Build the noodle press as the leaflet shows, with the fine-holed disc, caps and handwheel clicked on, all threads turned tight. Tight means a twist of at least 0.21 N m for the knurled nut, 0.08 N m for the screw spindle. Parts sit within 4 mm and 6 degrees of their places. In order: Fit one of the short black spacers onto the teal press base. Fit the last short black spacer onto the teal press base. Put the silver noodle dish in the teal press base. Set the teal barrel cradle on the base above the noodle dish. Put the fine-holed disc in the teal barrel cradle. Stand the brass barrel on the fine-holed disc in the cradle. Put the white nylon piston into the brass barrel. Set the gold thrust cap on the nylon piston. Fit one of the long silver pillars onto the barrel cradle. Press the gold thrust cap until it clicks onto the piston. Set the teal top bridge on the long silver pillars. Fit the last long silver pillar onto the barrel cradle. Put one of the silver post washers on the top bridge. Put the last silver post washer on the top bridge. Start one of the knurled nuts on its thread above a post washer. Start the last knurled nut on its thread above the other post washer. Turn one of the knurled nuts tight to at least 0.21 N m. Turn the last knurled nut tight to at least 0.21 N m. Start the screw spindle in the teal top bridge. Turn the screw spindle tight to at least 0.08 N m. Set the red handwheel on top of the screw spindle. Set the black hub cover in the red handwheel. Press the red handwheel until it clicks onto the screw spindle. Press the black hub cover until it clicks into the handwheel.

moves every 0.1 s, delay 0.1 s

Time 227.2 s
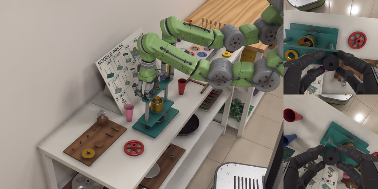C539 R531753600500600500508500400022t519481647i518519646m482519646r482481646e604713617 L508753565500600500462500408022t518519647i518481647m482481646r482519647e579713546

R501499501500445501500e499498500 L502499500500445500500
R501499501500445501500 L502500500500445500500e499500500
R502499501501445500500e499497500 L501499500500445500500
R502500500501445500500 L502499500500445500500e498499500
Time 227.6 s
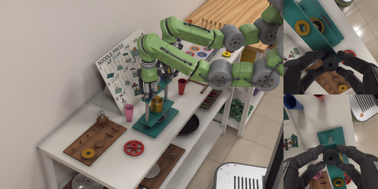C539 R531753600500600500577500436022t519481647i518519646m482519646r482481646e604713617 L508753565500600500539500408022t518519647i518481647m482481646r482519647e579714546

R501499500500445500500e500497500 L501499500500445500500
R501499500500445500500 L501499500500445500500e499498500
R501499501500445500500e500499500 L501498500500445500500
R502500500500445500500 L502499500500445500500e499499500
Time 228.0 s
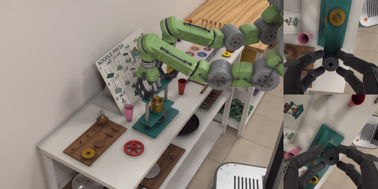C539 R531753600500600500600500510022t519481647i518519646m482519646r482481646e604712617 L508753565500600500593500463022t518519647i518481647m482481646r482519647e579714547

R502499500500445500500 L502499501500445500500
R501499500500457500500 L502499501500457500500
R501499500500478500500 L501499500500478500500
hold
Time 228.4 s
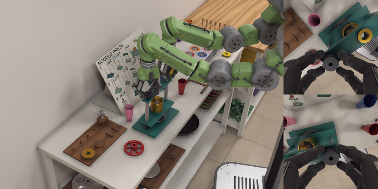C539 R531753600500600500567500574022t519481647i518519646m482519646r482481646e603714616 L508753565500600500594500535022t518519647i518481647m482481646r482519647e579715547

L502499500
hold
Rt500506500i500495500m500496500r500505500 Lt500495500i500505500m500505500r500494500
hold
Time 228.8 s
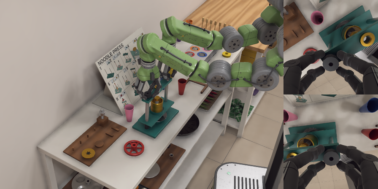C539 R531753600500600500563500578022t519481647i518519646m482519646r482481646e603714616 L508753565500600500592500540022t518519647i518481647m482481646r482519647e579715547

Rt500506500i500495500m500495500r500505500 Lt500495500i500505500m500505500r500494500
Rt500506500i500495500m500495500r500505500 Lt500495500i500506500m500505500r500494500
Rt500506500i500495500m500495500r500505500 Lt500497500i500506500m500505500r500494500
Rt500501500i500501500m500498500r500505500 Lt500499499i500502499m500501499r500498499
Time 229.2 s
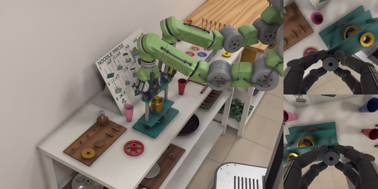C539 R531753600500600500563500577010t519488647i518514647m482514647r482486647e603714616 L508753565500600500592500540012t518513647i518486647m482486647r482513647e579715547

R502500501500512500500t500504498i500495498m500495498r500504498 L501499500500513500500t500495497i500507496m500507497r500492496
R502500501499535500500t500508496i500488495m500489495r500510495 L501499500500535500500t500490495i500513493m500513494r500486493
R502500501500552501500t500510496i500487495m500488495r500510495 L501499500500552501500t500488495i500517492m500516493r500482492
R502499500500558501500t500509496i500488495m500488495r500510496 L502498500500558501500i500516493m500513494
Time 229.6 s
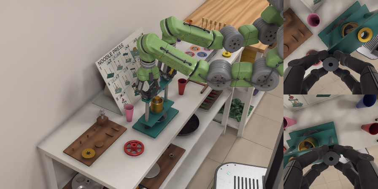C539 R531753600500600500578500562007t519489647i518513646m482513646r482489646e603713617 L508754565501600500598499519008t519512646i518488646m482489646r482511646e579714547

R502499500500558500500t499509496i500488495m500487495r500512495 L502498500500559501500m500511495r500485493
R501499500499559500500i500486494m500486494r500514494 L501498501500559500500
R501498500500559500500t499509495m500485493 L502498501500558500500m500512495r500487494
R501498500500559500500i500486494 L502498500500558500500
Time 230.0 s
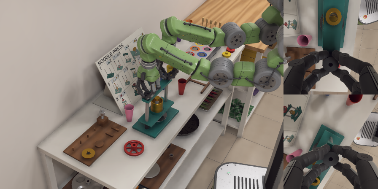C539 R531754600500600500599500483002t519492646i518510646m482511646r482490646e605709617 L508754565500600500579500439004t519509645i518489645m482491645r482509646e580711546

R501498500500558500500m500486494e499493500 L502498500500559500500
R502498500500559501500r500513494 L502498500500559500500
R501498500500559501500 L502498501500559500500
R501498500500559500500 L502498500500558501500
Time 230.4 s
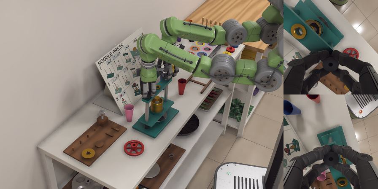C539 R531754600500600500552500415002t519492645i518510646m482510645r482490645e606705617 L508754565500600500507500400004t519509645i518489645m482491645r482509646e581707546

R501498500500559500500 L502498500500559501500
R501498500500559500500 L502498500500559500500
R501498500499558501500e499497500 L502498500500559500500
R501498500499559501500e498503500 L502498500500559500500e499494500
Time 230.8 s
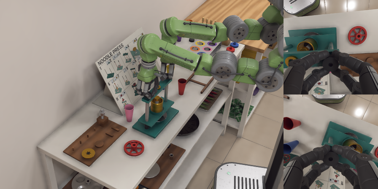C539 R531754600500600500471501404001t519492645i518510646m482510645r482490646e606700617 L508754565500600500430500429004t519509645i518489645m482491645r482509646e582703546

R501498500500559500500 L502498500500559501500
R501498500500559500500e496500500 L502498500500559500500
R501498500500559500500e497504500 L502498500500559500500e498494500
R502498500500559501500 L501498500500559500500
